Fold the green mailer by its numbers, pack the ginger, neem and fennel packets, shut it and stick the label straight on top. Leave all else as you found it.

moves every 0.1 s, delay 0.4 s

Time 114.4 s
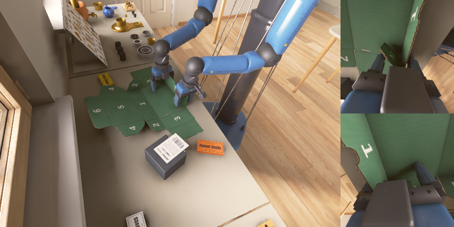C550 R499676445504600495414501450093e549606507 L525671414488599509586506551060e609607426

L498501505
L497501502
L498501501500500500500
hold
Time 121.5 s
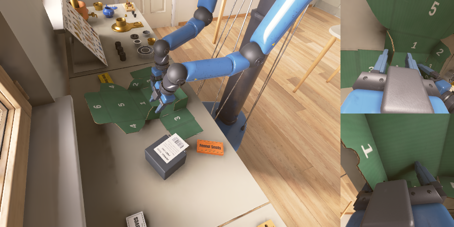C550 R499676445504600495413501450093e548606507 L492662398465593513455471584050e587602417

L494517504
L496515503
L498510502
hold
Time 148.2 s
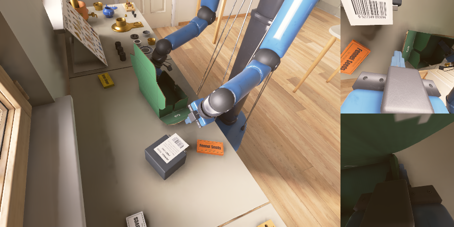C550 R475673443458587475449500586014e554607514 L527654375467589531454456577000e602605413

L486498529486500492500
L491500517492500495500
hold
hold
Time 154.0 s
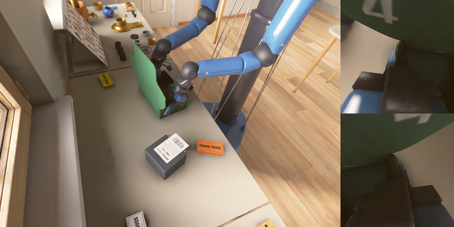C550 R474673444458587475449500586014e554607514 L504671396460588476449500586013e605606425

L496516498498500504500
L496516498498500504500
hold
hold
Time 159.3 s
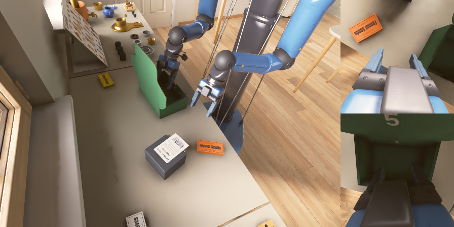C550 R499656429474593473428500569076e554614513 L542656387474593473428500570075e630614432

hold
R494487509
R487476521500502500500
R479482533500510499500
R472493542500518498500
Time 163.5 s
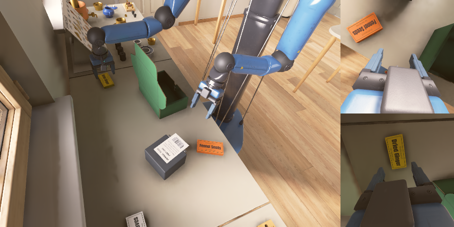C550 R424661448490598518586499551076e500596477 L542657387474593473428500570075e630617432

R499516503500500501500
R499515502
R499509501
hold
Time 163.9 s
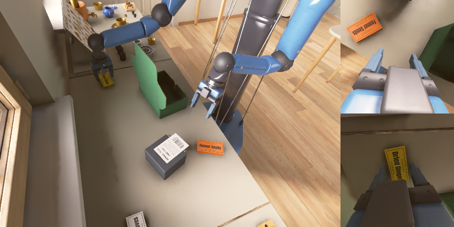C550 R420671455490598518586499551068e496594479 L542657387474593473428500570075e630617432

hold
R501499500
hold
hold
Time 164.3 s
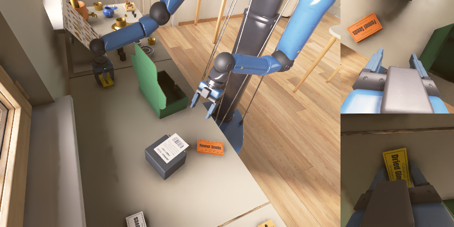C550 R420676455489598518586500551068e494593478 L542657387474593473428500570075e630617432

R500500500500500500497
R500500500500500500496
hold
R500499500500500500497
hold
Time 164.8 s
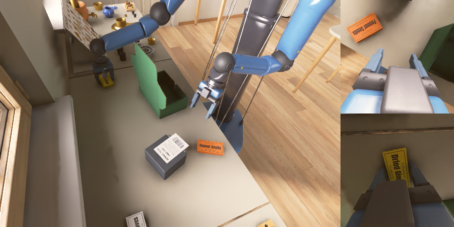C550 R420676455489598518586500551068e494593478 L542657387474593473428500570075e630617432

R500499500500500500497
hold
R500500500500500500497
hold
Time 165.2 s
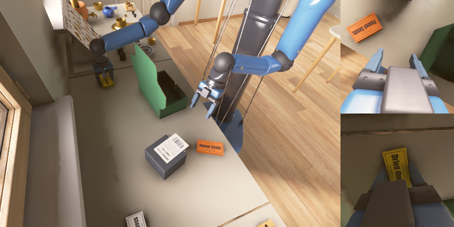C550 R420676455489598518586500551061e494593478 L542657387474593473428500570075e630617432

R500500500500500500497
hold
hold
hold
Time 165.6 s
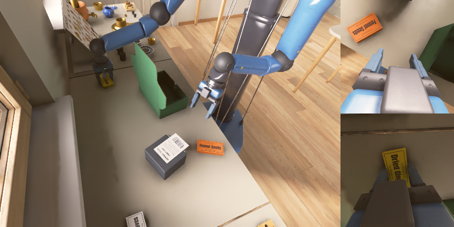C550 R420676455489598518586500551055e494593478 L542657387474593473428500570075e630617432

hold
R500483502500499500500
R502465506500498500500
R507461517500494500500
R511465529500490500500
R515470537500487500500
R519474539500485500500
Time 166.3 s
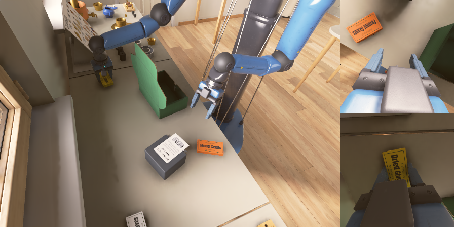C550 R420670456489598518585500552055e495594479 L542657387474593473428500570075e630617432

R527479535501484500500
R535484529501483500500
R543490521501482499500
R549494514501482499500
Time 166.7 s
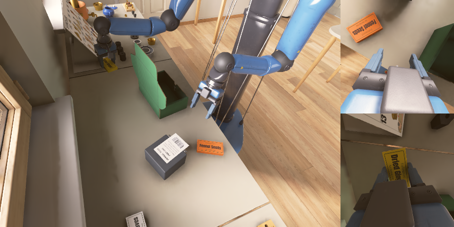C550 R425656469486598515576501565055e506604488 L542657387474593473428500570075e630617432

R551497506500482500500
R551500499500482500500
R548502489501481499500
R545502479501480499500
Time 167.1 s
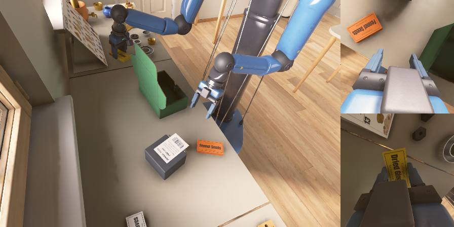C550 R441650479482598511556500583055e522612497 L542657387474593473428500570075e630617432

R540502469500481499500
R535502462500482500500
R530502458500482500500
R528502456500482499500
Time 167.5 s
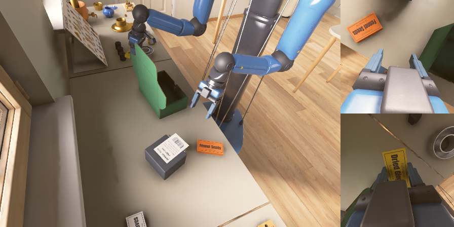C550 R463649477480598507531500595055e543616503 L542657387474593473428500570075e630617432

R527502455499483499500
R526502455499483499500
R527502454500483500500
R527501454500483500500
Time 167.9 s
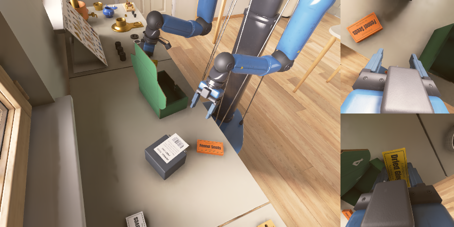C550 R478650460479598501503499600055e551617506 L542657387474593473428500570075e630617432

R527501455499483499500
R527502455499483499500
R527502454500483500500
R526502458500484500500
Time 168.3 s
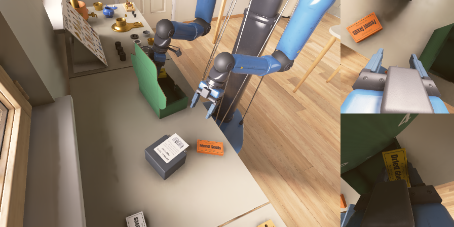C550 R490651440479598496477499597055e548617504 L542657387474593473428500570075e630617432

R516501474499490499500
R505500491
hold
R500499500
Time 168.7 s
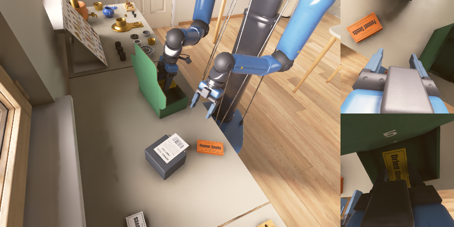C550 R501652421481598491453499588055e545616497 L542657387474593473428500570075e630617432

hold
hold
hold
hold
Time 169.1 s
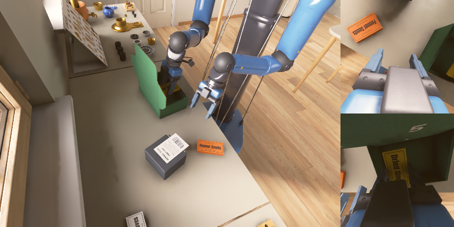C550 R504652416482598489448500585055e544616494 L542657387474593473428500570075e630617432

R500519500
R500538500
R500545501
R500541501
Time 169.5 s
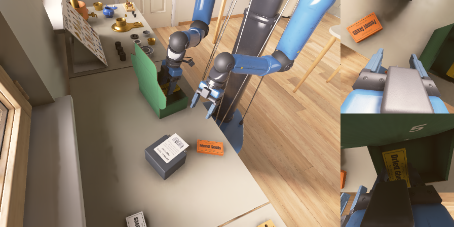C550 R504652416482598489448500586055e544616494 L542657387474593473428500570075e630617432

R500531501
R500519500
R500509500
hold
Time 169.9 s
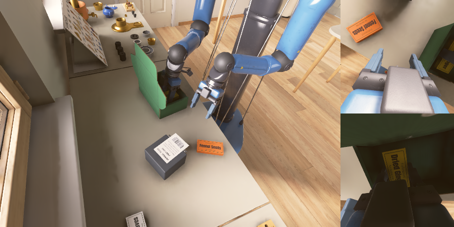C550 R504668416483598489448500586055e545616496 L542657387474593473428500570075e630617432

hold
R500500500500500500521
hold
hold
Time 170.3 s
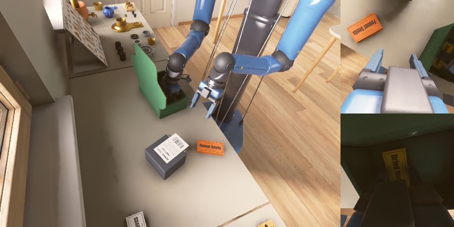C550 R504675416482598489448500586055e545616496 L542657387474593473428500570075e630617432

hold
hold
hold
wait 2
R500479500 L508486494500505500500
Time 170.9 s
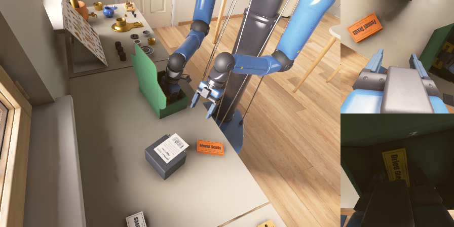C550 R504675416482598489448500586076e545616496 L542657387474593473428500570075e630617432

R501458500 L517474486500510500500
R502451501500500501500 L527477479500515500500
R506454503499500503500 L532486476500518500500
R517460510495500509500 L521493484500512500500
R525469516492500513500 L507498495
R517482512494500509500
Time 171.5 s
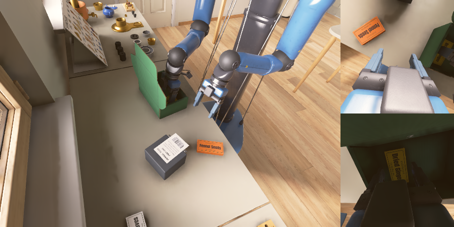C550 R504666416482598489448500586076e545616496 L545651384472593475434500575075e631617433

R506494505
R500500501500500501500
R499501499
hold
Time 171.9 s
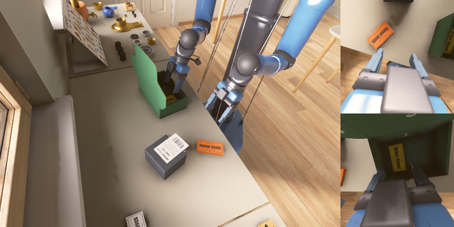C550 R511649420471594482448500586076e549617504 L554647377467593481448499585075e633616436

L500500500
hold
hold
R501500500 L499500500
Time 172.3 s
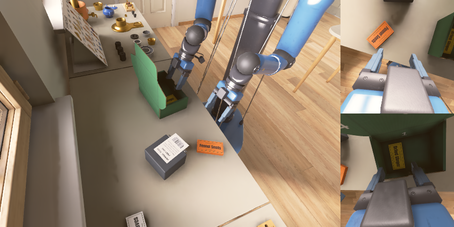C550 R512647421468593481448500586076e550617507 L554647377468593480447500585075e633616436

R501500500
hold
hold
hold
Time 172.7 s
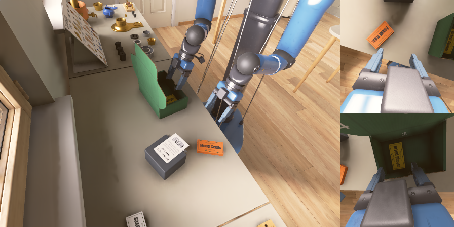C550 R512647421468593481448500586076e550617506 L554647377468593480447500585075e633616435

B500503495
B499508487
B498515478
B497521470
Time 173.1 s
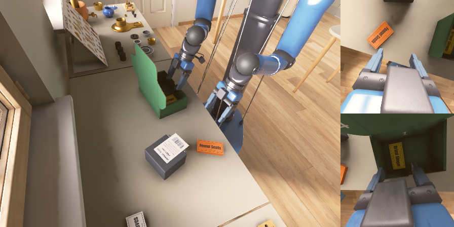C550 R512647421468593481448500586076e550617507 L554647377468593480447500585075e633616435

B497526462
B497530454
B497535447
B497540441
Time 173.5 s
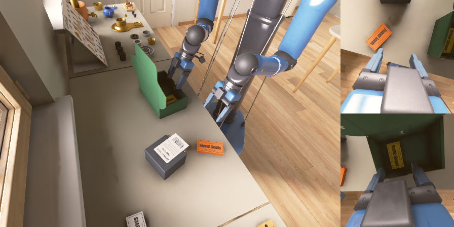C550 R513647423467593482452500588076e553617507 L552647377467593482452500588075e634616432

B497543435
B497546430
B497549426
B496551423
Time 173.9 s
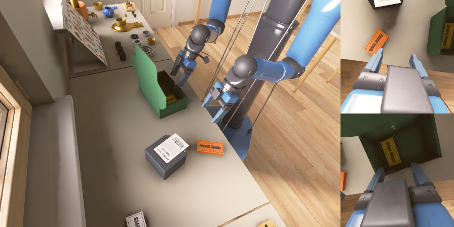C550 R516647428465593487466500594076e567617505 L548647376465593487465500594075e637616420

B496552421
B497553420
B497553420
B497552421
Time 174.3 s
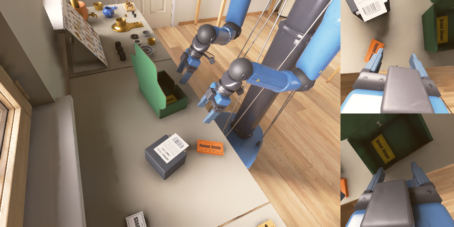C550 R522647434463593495487500599076e588617498 L542647377463593495487500599075e638616400

B497551423
B497549426
B496546430
B496543435
